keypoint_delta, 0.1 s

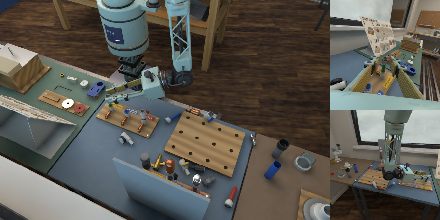R -260 853 728, -96 27 -10, -10 0 99, 38. Base. Camera 977, -2 80 60, 100 2 0

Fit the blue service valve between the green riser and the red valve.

R524484501501502497501502506
